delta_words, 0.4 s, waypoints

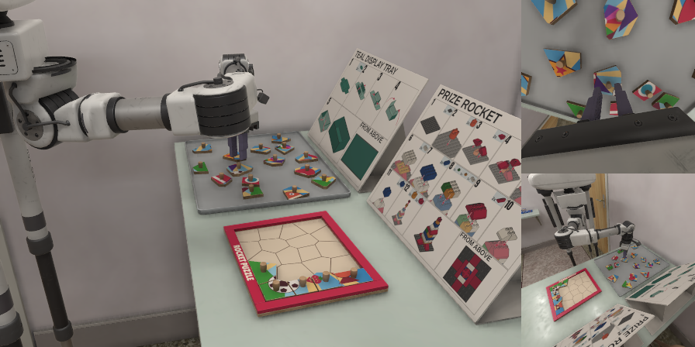R -69 472 1196, 0 100 0, 75 0 -66, 24. Base. Camera 526, -1 41 91, 100 2 0

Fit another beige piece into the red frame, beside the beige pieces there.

R right 1 down 27 ccw 1 B500500500
